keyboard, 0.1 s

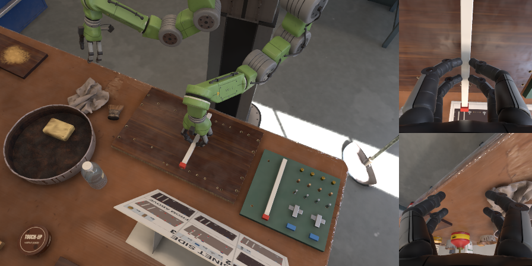R -447 969 942, -30 94 -16, 50 1 -87, 72, tips 18 -44 146, 18 44 146, -18 44 146, -18 -44 146. L 16 971 530, 0 100 0, 91 -1 -42, 9, tips 18 12 146, 18 -13 146, -18 -13 146, -18 13 146. Base. Camera 1064, 2 87 50, 100 -3 0

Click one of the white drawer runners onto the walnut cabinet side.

L> a21 w12 x9
